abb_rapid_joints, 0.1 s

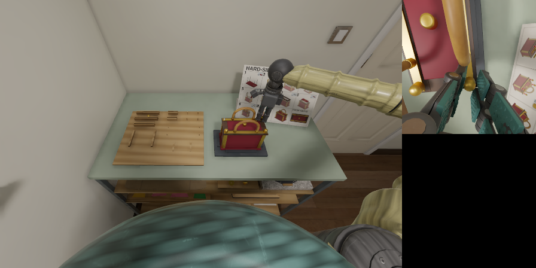R joints 93 73 83 117 89 86 167, 629 -401 169, 0 0 -100, 84 -55 0, 18. Torso joints 703. Base. Head -10 51. Camera 125 -14 726, 62 -11 -78, -17 -99 0
MoveAbsJ [92.9,72.6,83.0,116.7,88.9,85.9,167.3], vmax, fine, tool0;
g_MoveTo 18.3;
Set_torso [703.3];
Set_base [0.0,0.0,0.0];
Set_head [-9.9,50.9];

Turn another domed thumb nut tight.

MoveAbsJ [93.3,72.8,83.2,116.7,89.3,86.3,167.6], vmax, fine, tool0;
Set_base [0.1,0.1,0.0];
